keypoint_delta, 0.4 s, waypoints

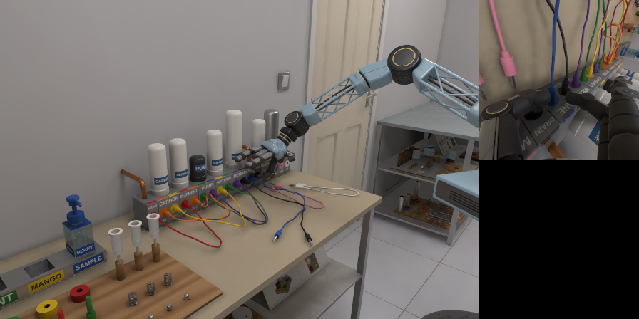R 63 544 1382, -63 68 -37, -47 -72 -51, 24, tips 0 -26 158, 30 107 171, 0 21 160, -30 104 171. Base. Camera 1415, 0 33 95, 100 0 0

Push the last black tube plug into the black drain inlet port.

R520435462553536540537552523t500500500i500518486m500503500r500519487 B500500500
